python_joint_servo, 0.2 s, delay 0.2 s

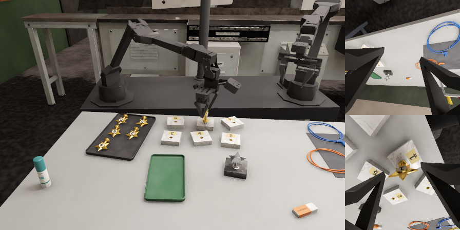R joints 54 36 62 0 82 -8, 368 -48 73, 1 0 -100, -89 46 -1, 66. L joints 37 -24 125 -1 57 2, 302 287 158, 30 -22 -93, 58 81 0, 66. Camera 1206 -180 526, -87 0 -49, 1 100 0
right.servo_j([0.943, 0.629, 1.080, -0.009, 1.430, -0.145])
right.gripper.move(0.066)
left.servo_j([0.653, -0.412, 2.188, -0.013, 0.987, 0.039])
left.gripper.move(0.066)

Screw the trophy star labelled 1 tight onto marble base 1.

right.servo_j([0.943, 0.629, 1.079, -0.008, 1.431, -0.164])
right.gripper.move(0.060)
